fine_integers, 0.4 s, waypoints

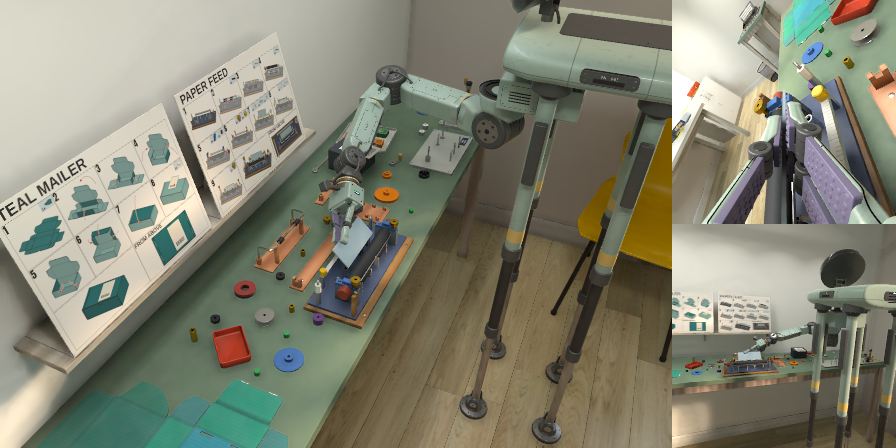R 477 484 897, -33 89 -32, 71 0 -71, 2. Base. Camera -6 1540 1826, 34 -72 -61, -90 -43 0
47720,48396,89715,-16380,-9807,-2550,212,0,0,0

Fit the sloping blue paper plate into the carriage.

47730,48410,88749,-16394,-9806,-2528,6,1,0,0
